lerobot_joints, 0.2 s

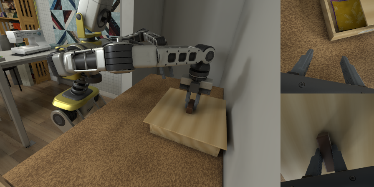R joints 105 17 -103 58 -73 90 -41, 567 -121 933, 0 0 -100, 99 -16 0, 22. L joints 119 66 -111 126 90 -62 25, 427 198 934, 38 -27 -88, -58 -82 0, 61. Torso joints 313. Base. Camera 513 -694 1241, -25 86 -44, 95 30 5
{"right_j1.pos": 104.6, "right_j2.pos": 16.9, "right_j3.pos": -103.2, "right_j4.pos": 58.1, "right_j5.pos": -73.3, "right_j6.pos": 89.9, "right_j7.pos": -41.1, "right_grip.pos": 20, "left_j1.pos": 118.7, "left_j2.pos": 65.8, "left_j3.pos": -111.4, "left_j4.pos": 125.7, "left_j5.pos": 90.4, "left_j6.pos": -61.9, "left_j7.pos": 25.4, "left_grip.pos": 55, "t1.pos": 313.4, "forward.pos": 0.0, "left.pos": 0.0, "turn_left.pos": 0.0}

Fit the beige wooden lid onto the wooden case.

{"right_j1.pos": 103.8, "right_j2.pos": 12.1, "right_j3.pos": -102.8, "right_j4.pos": 53.8, "right_j5.pos": -73.3, "right_j6.pos": 90.0, "right_j7.pos": -40.5, "right_grip.pos": 0, "left_j1.pos": 118.7, "left_j2.pos": 65.8, "left_j3.pos": -111.4, "left_j4.pos": 125.8, "left_j5.pos": 90.4, "left_j6.pos": -61.9, "left_j7.pos": 25.4, "left_grip.pos": 55, "t1.pos": 313.5, "forward.pos": 0.0, "left.pos": 0.0, "turn_left.pos": 0.0}
